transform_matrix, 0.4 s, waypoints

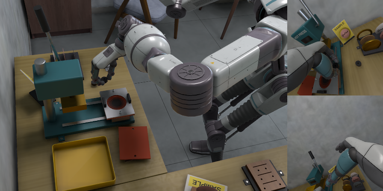R 717 -92 431, 22 89 -41, 96 -12 25, 119, tips 21 -14 152, 30 130 154, 6 130 155. L 694 169 119, -1 1 -100, -82 -57 0, 20, tips 21 -36 153, 34 -77 155, 8 -75 154. Camera 621 1085 1017, -7 -68 -73, -100 1 9
right matrix: -0.171 0.960 0.220 0.717 0.444 -0.124 0.887 -0.092 0.880 0.249 -0.405 0.431; gripper: 0.119; thumb: 0.021 -0.014 0.152; index: 0.030 0.130 0.154; middle: 0.006 0.130 0.155
left matrix: 0.568 -0.823 -0.009 0.694 -0.823 -0.568 0.008 0.169 -0.012 0.003 -1.000 0.119; gripper: 0.020; thumb: 0.021 -0.036 0.153; index: 0.034 -0.077 0.155; middle: 0.008 -0.075 0.154

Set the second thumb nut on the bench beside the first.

right matrix: -0.171 0.960 0.220 0.716 0.444 -0.124 0.887 -0.092 0.879 0.249 -0.405 0.431
left matrix: 0.293 -0.956 -0.004 0.720 -0.956 -0.293 0.003 0.157 -0.004 0.003 -1.000 0.118; gripper: 0.005; thumb: 0.022 -0.049 0.150; index: 0.032 -0.069 0.152; middle: 0.008 -0.071 0.152
